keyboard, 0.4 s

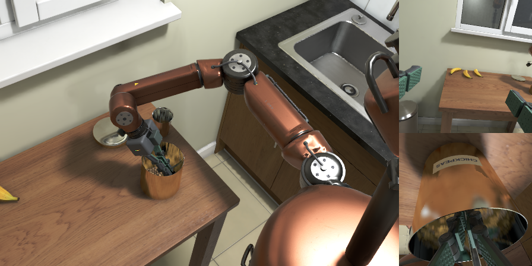R 48 1190 815, 51 85 -11, 24 -2 97, 5. L -146 969 18, -56 7 83, 83 12 55, 138. Camera 2034, 10 77 63, 99 -13 0

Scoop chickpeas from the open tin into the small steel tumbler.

R> a12 f5 w3 i2 j7 x5
